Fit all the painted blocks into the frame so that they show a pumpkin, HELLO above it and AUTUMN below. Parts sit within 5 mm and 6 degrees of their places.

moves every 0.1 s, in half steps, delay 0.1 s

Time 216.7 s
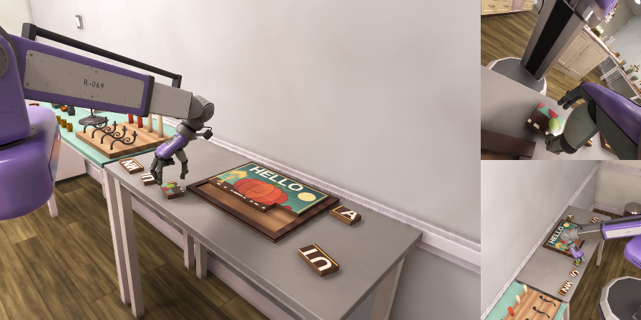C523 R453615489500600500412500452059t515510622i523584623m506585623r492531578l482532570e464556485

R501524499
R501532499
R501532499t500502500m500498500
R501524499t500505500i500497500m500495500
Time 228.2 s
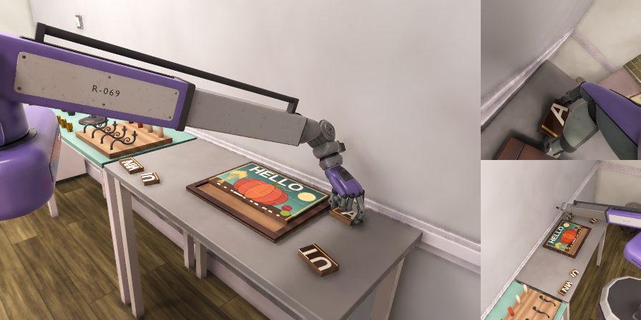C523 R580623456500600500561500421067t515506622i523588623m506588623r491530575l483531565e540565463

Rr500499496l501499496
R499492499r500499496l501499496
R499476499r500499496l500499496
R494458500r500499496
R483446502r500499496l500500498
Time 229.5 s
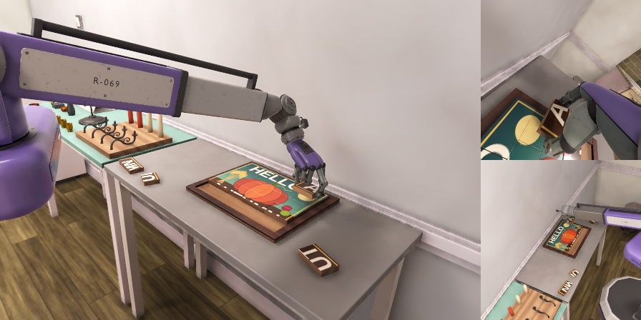C523 R548608467500600500563500423067t515506622i523588623m506587623r492528565l483531557e506551471

R375500542500496500500
R375500542500496503500
R375500542500496503500
R373500541500496503500
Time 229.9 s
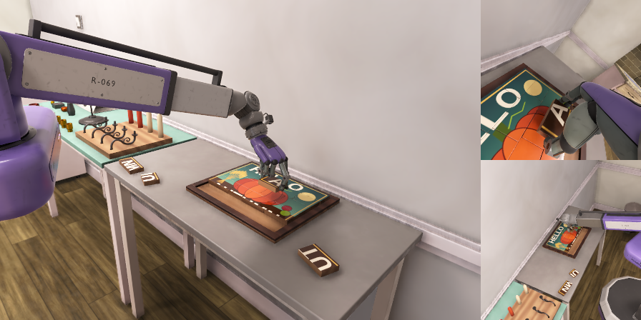C523 R524608475501600500565500424067t515506622i523588623m506587623r492528565l483531557e484550476

R373502541
R373508541501496501500
R380516540501496501500
R392526537
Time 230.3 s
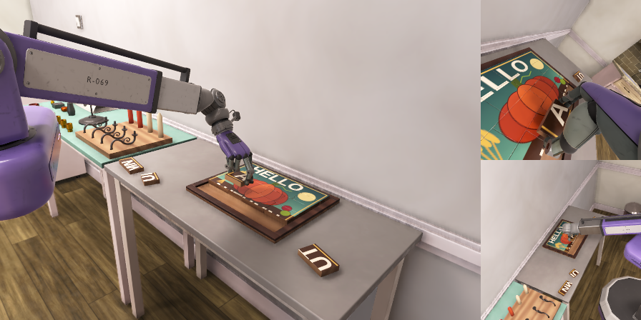C523 R503608482501600500567499426067t515506622i523588623m506587623r492528565l483531557e468551480

R412528529500498503500
R437526521
R463516513
R484508504
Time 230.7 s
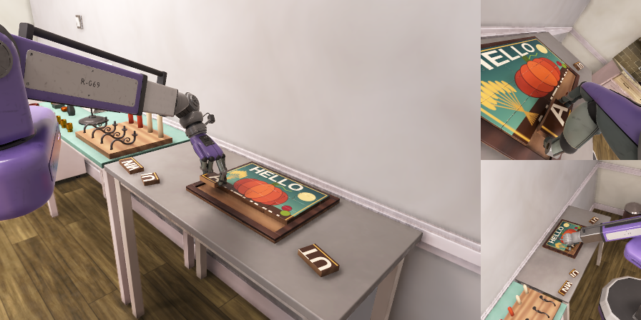C523 R484614488500600500568500427067t515506622i523588623m506587623r492528565l483531557e452555485

Ri501496500r500501498
hold
hold
R499508501500500497500
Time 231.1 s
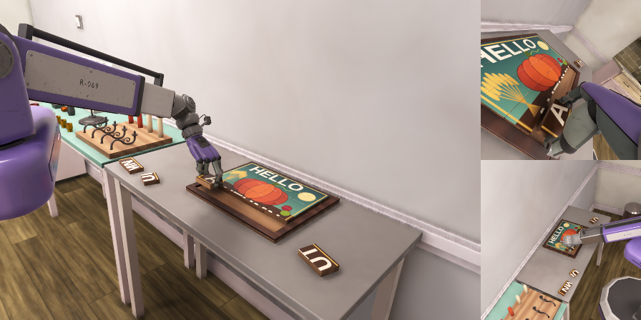C523 R483615489500600500568500427067t515506622i524588623m507587623r492529564l483531557e451555485

R497518503500500494500
R497522503
R500520500
R501512499
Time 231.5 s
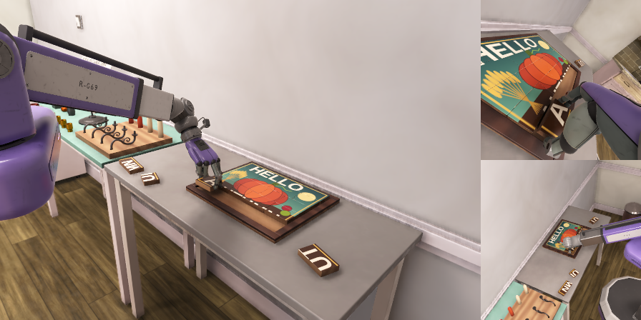C523 R483618490502600500568498427067t515506622i524588623m507587623r492529564l483531557e450559486

R503506500
R503502500504498504500
R504504499507500507500t500509500i500497501m499495500
R503504497510500510500t500503500i500499500m500498500r500500499
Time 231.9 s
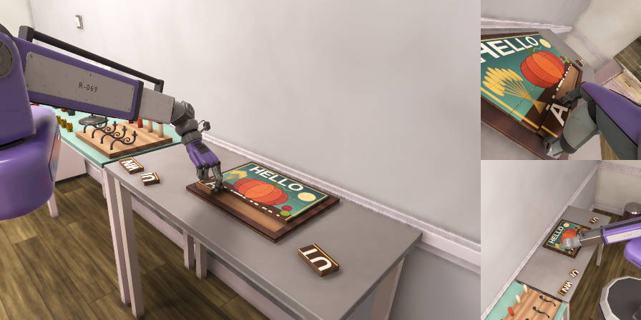C523 R483620490501600501569500427067t515506622i524588623m507587623r492529564l483531557e452560485

R501504499511500509500t500499500i500501500m500501500r500500501l501500500
Rr499500500l499500500
R499500499503500503500t500499500i500501500m500501500r500500499l499500500
R500498497501500501500t500499500i500501500m500501500r500500499l500500501
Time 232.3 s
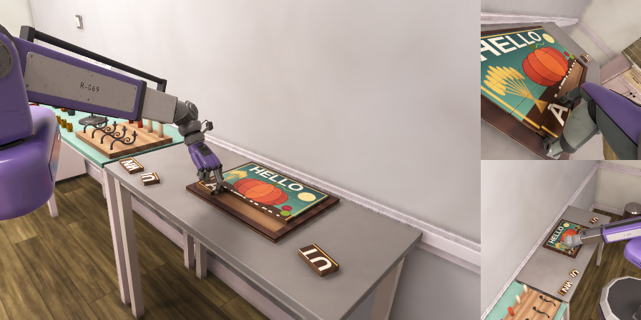C523 R483621490496600507569508428070t515504622i524589623m507589623r492529565l482531556e453559483

R499498499t500497500i500503500m500503500l501500500
R494498503t500497500
R491500508m500503500r500500502l500500502
R493500507m500502500r500501507l500500506
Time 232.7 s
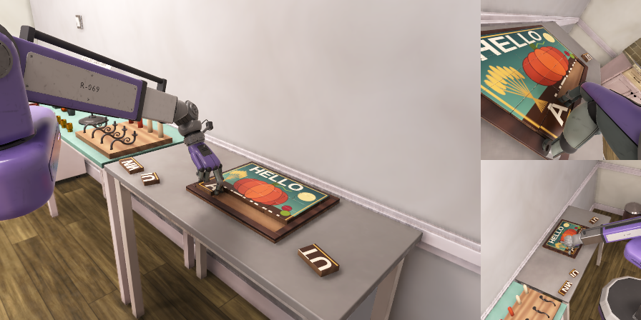C523 R483621490495600507568508428076t515501622i525592622m507591623r492529564l483531556e453559484

Rm500502500l500500505
R502496496r500500503l500501504
R507496490t500501500i499499500r500500502l500500503
R507496490l500500503
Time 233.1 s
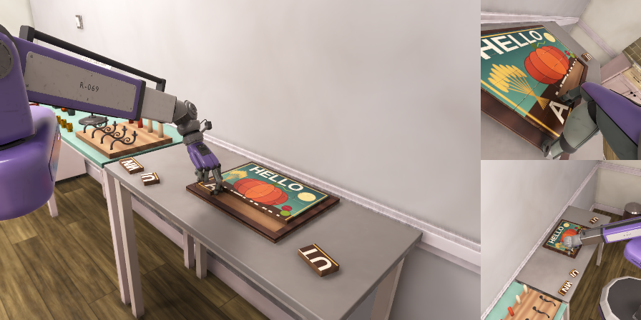C523 R482620491495600507568508428078t515500622i524593622m507594623r492529571l482531562e453559484

Rr499501503l500500504
Rr499501503l500500504
Rr499501503l500500504
Rr500501503l500500504
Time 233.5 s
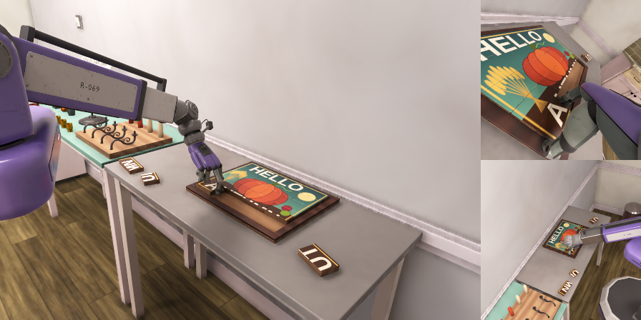C523 R483620490495600507568508428077t515501622i524593622m507594623r491530575l482531567e453559483

R500490497r500501503l500501502
R500476497l500501502
R504462493500496500500i500501500l500501502
R513454488500486500500
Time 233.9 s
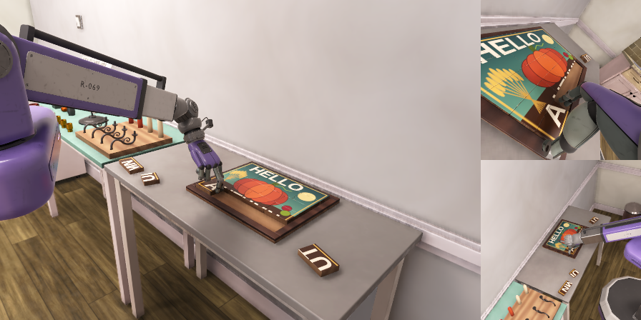C523 R483617490495600507569508428077t515501622i524593622m507594623r491531578l482532569e453555483

R529454472499470499500t500497500i500504499m500504500
R546460453499450499500t500493500i500507498m500507500
R564470434499432499500t500492500m500507500
R577480421500418497500
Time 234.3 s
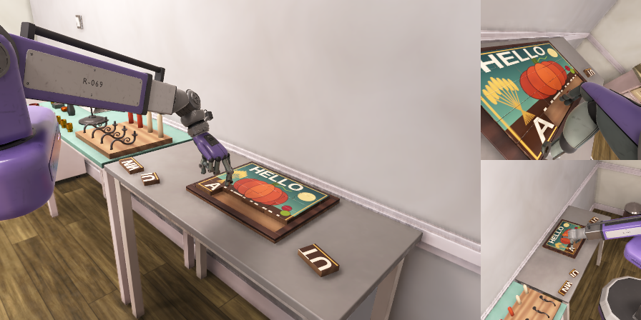C523 R491609482494600504587508451089t515496622i524599621m507600623r491531578l482532570e456549470

R584490414500408497500
R584496411499406496500
R581498411502408496500
R574498418502416496500
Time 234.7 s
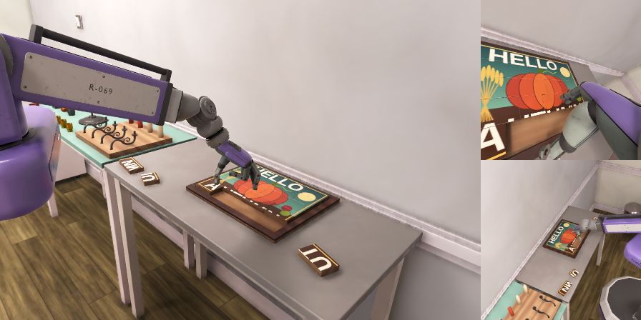C523 R507608466493600500599507510093t515493622i524600620m507601623r491531578l482532570e467547443

R571498421502420496500
R567498422502424496500
R564498422502426496500
R564498417502422496500
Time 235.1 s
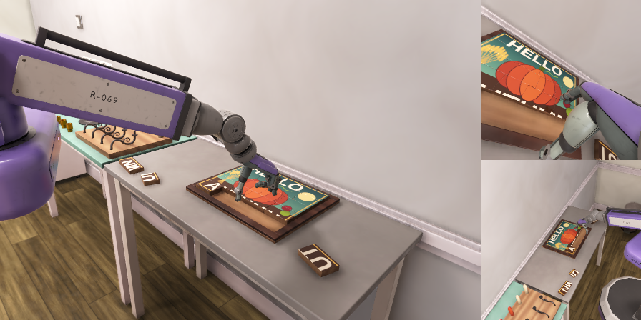C523 R520608451495600498581505558093t515493622i524600620m507601623r491531578l482532570e481547422

R567498411503412497500
R573498405504406496500
R573498403504404496500
R570504403503404497500
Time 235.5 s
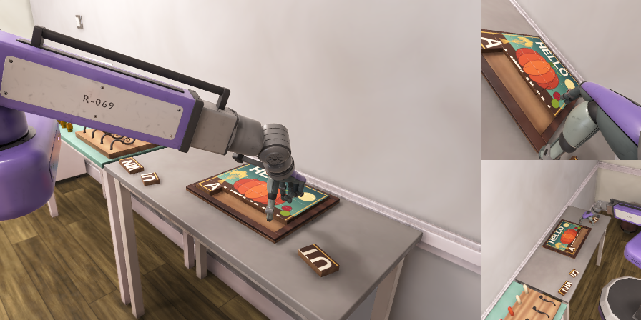C523 R534608433499600498535502594093t515493622i524600620m507601623r491531578l482532570e505549402

R566510401501404499500
R563518404501408501500
R556526414501418501500
R547528430501434501500
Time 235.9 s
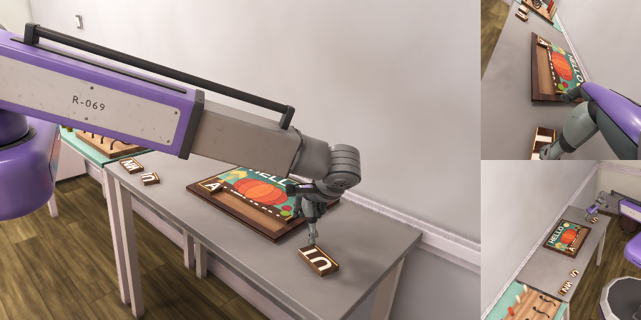C523 R546611415500600501476500597093t515493622i524600620m507601623r491531578l482532570e532553387

R529526453499454501500
R516518473497474500500
R504508490497488500500
hold
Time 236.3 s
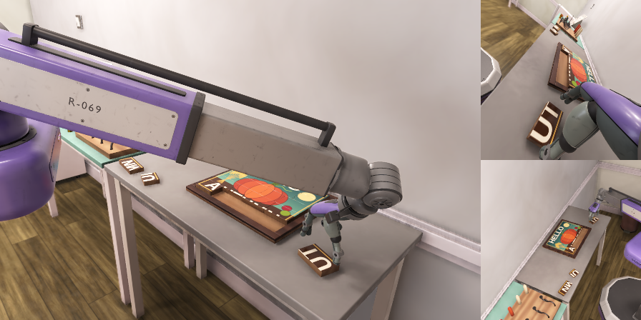C523 R551615409500600501455500589093t515493622i524600620m507601623r491531578l482532570e542557384

hold
hold
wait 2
R499512499
R500524500
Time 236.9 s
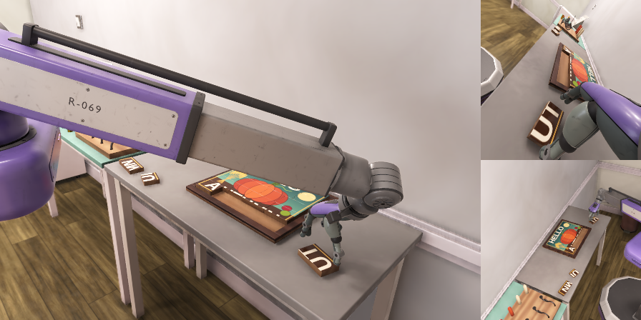C523 R551615409500600500455500589093t515493622i524600620m507601623r491531578l482532570e542558385

R500532500
R500532500t500501500i500498501m500498500
R499526499t500504500i500495501m500495500
R499518499
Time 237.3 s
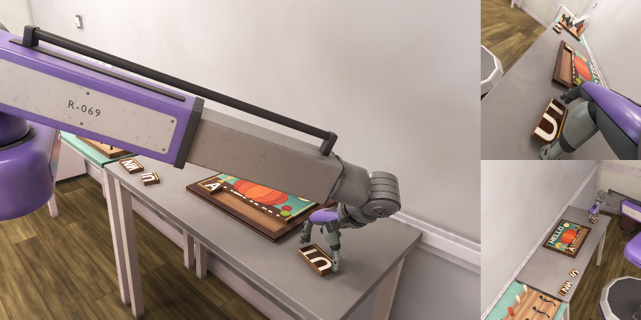C523 R551621409500600500455500589091t515493622i524599621m507600623r491531578l482532570e543563385

Rt500504500i500497501m500495500
Rt500504500m500495500
Rt500499500i500498501m500495500
Rt500501500i500502500m500499500
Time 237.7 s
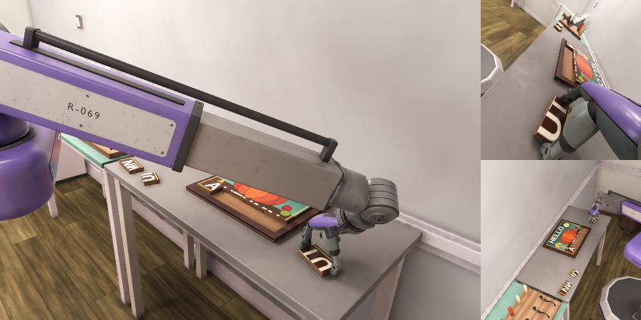C523 R551623409500600500455500589084t515497622i524596621m507595623r491531578l482532570e543564385

Rt500507501i500499500m500498500r500500498l501500499
Rt500513501i500498500m500496500r500499496l501499496
Rt500514501i500496501m500494500l502499496
Rt500515500i500493502m500490500r500499496l502499496
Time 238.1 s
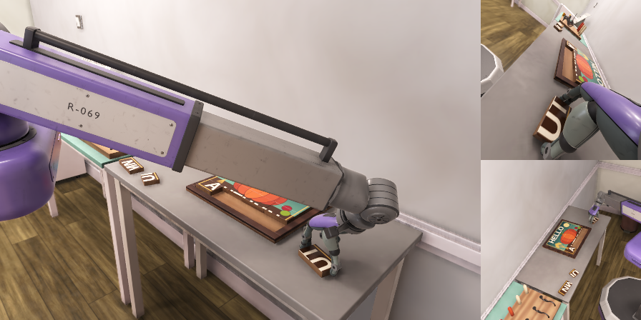C523 R551623409500600500455500589083t515498622i524596621m507595623r491531577l482532569e543564385

Ri500492502m500489500r500499496l502500496
Rr500499496l501499496
Rt500515500i499494501r500499496l501499496
R499490499r500499496l500499496
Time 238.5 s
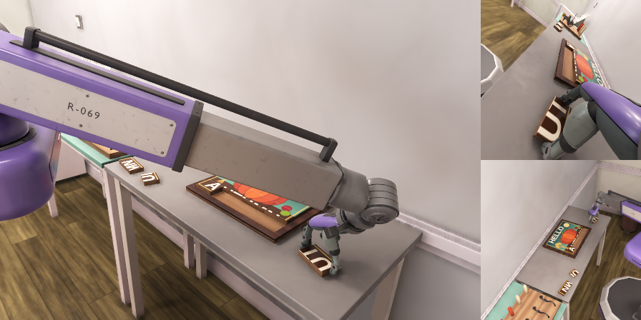C523 R551623409500600500455500589081t515498622i524595622m507594623r492530572l484531562e543564385

R499476499
R497458503500502500500r500499496
R494446508500510500500r500499496l500501499
R488442520500522500500
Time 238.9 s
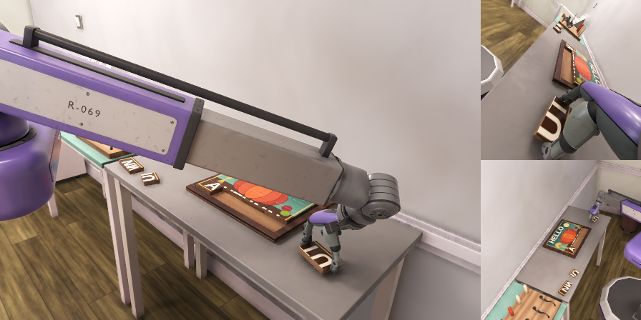C523 R551618409500600500456500590081t515498622i523595622m507594623r492529568l483530559e542558385

R478448532500538500500i500495501r500500496l500501499
R471460545500552500500
R465474553500562500500
R460486557501568499500
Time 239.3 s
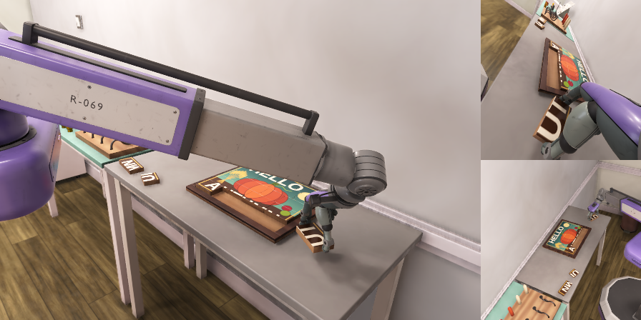C523 R546609416500600499482500598081t515498622i524595622m507594623r492528565l483531557e529551389

R460494560501570499500
R458496560501572499500t501516500r500501497l501500500
R458498560501572499500
R456500558501572499500
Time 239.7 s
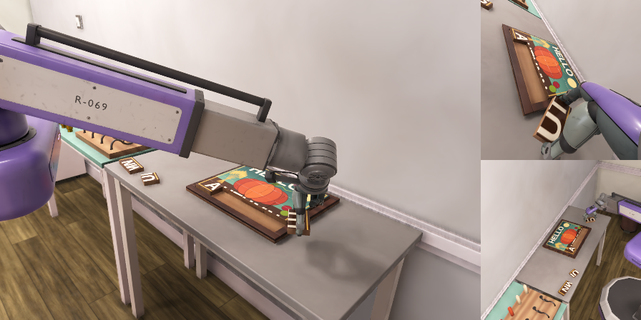C523 R539608427500600500528500596081t515498622i524595622m507594623r492529565l483531557e509549398

R456498558500570500500
R455498557500570500500
R455500557499570499500
R453500556499572499500
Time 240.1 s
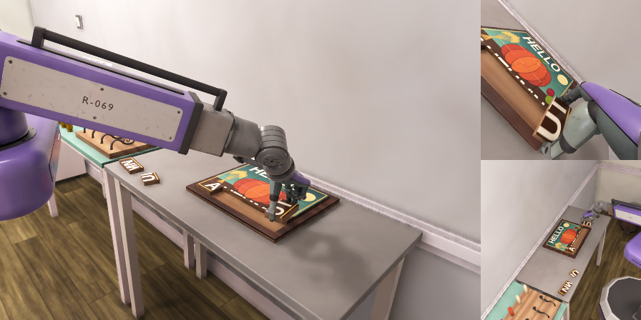C523 R531608439499600499569501572081t516498622i524595622m507594623r492529564l483531556e490549411

R451498558501572499500
R451498558501572499500
R451498558501572499500
R451498555500572500500
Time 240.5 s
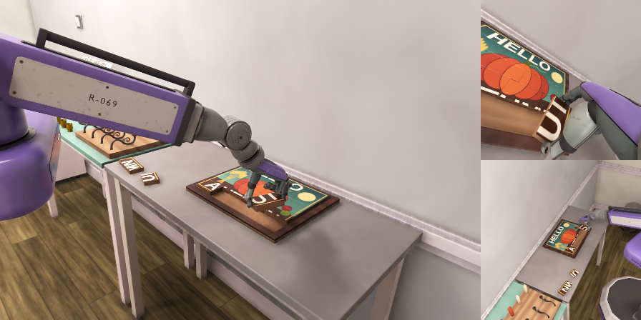C523 R522608448499600500592501539081t516498622i524595622m507594623r492529564l483531556e478548423

R451498553501572499500
R449498551501572499500
R449498551500572500500
R446502551500574500500
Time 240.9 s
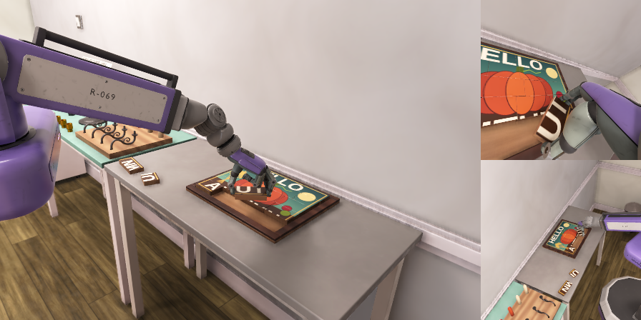C523 R511608461500600500599500486081t516498622i524595622m507594623r492529564l483531556e466549447

R446508551499574501500
R449516548499568501500
R454524544500562503500
R462528533501548501500
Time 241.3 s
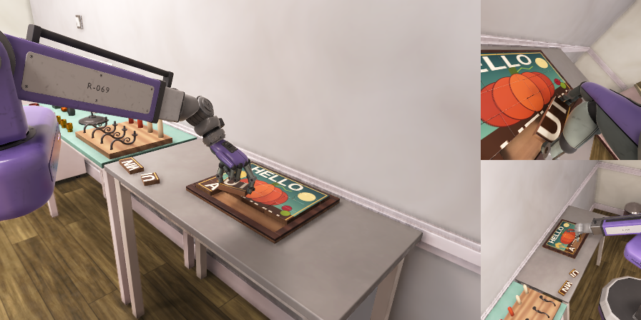C523 R502609469501600499585499447081t516498622i524595622m507594623r492529564l483531556e462551462

R473526523501534501500
R486516511500520503500t499516500
R494508506
hold
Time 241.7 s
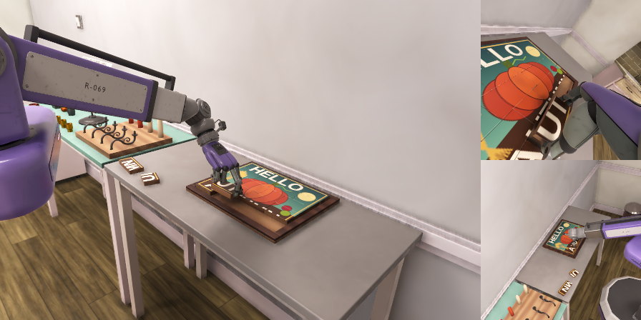C523 R496614475501600500568499427081t515498622i524595622m507594623r492529564l483531556e462555473

hold
R500498497
R500500497
R497508494504500499500
R497516491507500499500
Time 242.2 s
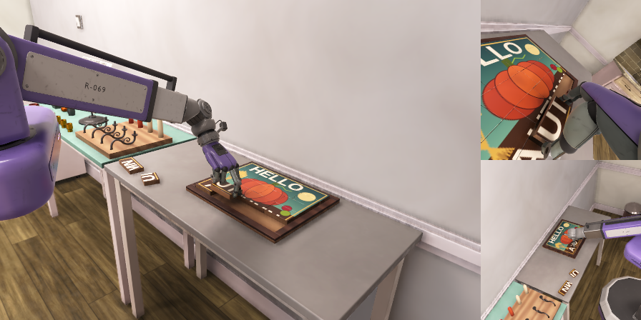C523 R496615475500600500568500427081t515498622i524595622m507594623r492529564l483531556e462556473

R499518490510500502500
R500512494508500506500
R504506499506500506500
R506502503504500504500
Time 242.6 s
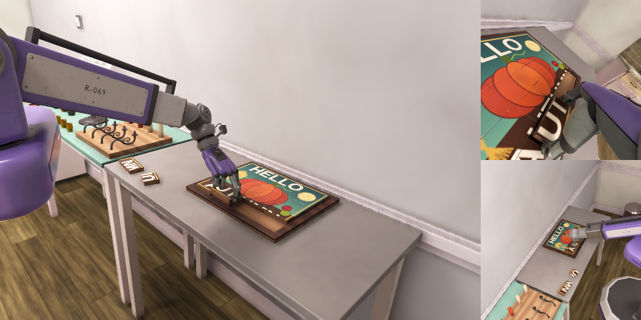C523 R496618474498600505568505427081t515498622i524595622m507594623r492529564l483531556e462557470

R506502500506500503500
R503502497508500506500t501512501i500496501m500493500r500500499
R502504496510500507500t500504500i500499500m500498500
R500504497510500510500t500499500i500501500m500501500r499500500l499500500
